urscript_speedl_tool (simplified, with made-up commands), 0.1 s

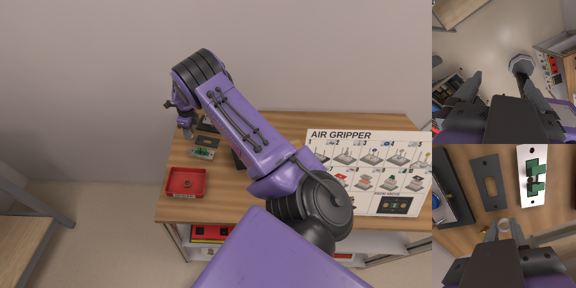R -116 624 591, 0 100 0, -26 0 -97, 30. L -544 161 -180, 0 100 0, 64 0 77, 94. Base. Head -50 49. Camera 670, 0 76 65, 100 0 0

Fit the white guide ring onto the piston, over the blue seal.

right: speedl(in_tool([0.100, -0.168, -0.109, 0.00, 0.00, 0.00]), a=5)
right: rq_move(199)
left: speedl(in_tool([0.000, 0.000, 0.000, 0.00, 0.00, 0.00]), a=5)
left: rq_move(0)
set_base([0.000, 0.000, 0.00])
set_head([0.00, 0.00])
